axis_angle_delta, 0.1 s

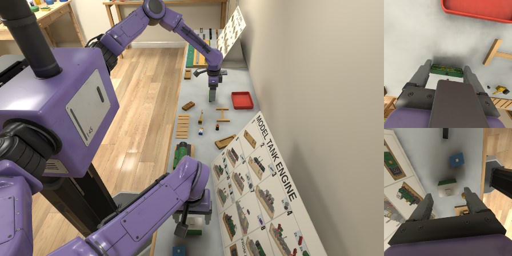R 440 -217 90, 0 0 -100, -100 -2 0, 76. L 495 489 31, -1 0 -100, 3 -100 0, 79. Base. Camera 479 -485 701, -8 72 -69, 100 7 -3

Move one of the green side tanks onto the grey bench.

right position: 0.0 0.0 0.0
left position: 0.1 -0.1 -0.7; rotation: 0.22 -0.97 -0.11 0.3; gripper: 6.9
base: 0.0 0.0 0.0
